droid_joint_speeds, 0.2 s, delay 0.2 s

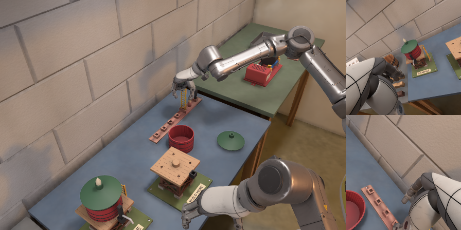R joints 114 68 -116 90 92 -45 48, 775 -351 191, 0 0 -100, 100 -1 0, 29, tips 13 18 134, 17 80 135, 6 47 80, -11 44 71. L joints 88 85 -45 124 90 -92 61, 556 301 330, 0 0 -100, -100 0 0, 104, tips 9 10 133, 25 -112 135, 6 -113 135, -11 -113 131. Torso joints 515. Base. Camera 558 683 969, 19 -74 -64, -97 -24 -1

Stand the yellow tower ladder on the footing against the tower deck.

[-0.10, -0.01, -0.06, -0.40, -0.04, -0.19, 0.24, 0.71, 0.000, 0.000, 0.000, 0.000, 0.000, 0.000, 0.000, 0.000, 0.000, 0.000, 0.000, 0.000, 0.00, 0.00, 0.00, 0.00, 0.00, 0.00, 0.00, 0.00, 0.000, 0.000, 0.000, 0.000, 0.000, 0.000, 0.000, 0.000, 0.000, 0.000, 0.000, 0.000, 0.000, 0.000, 0.000, 0.00]
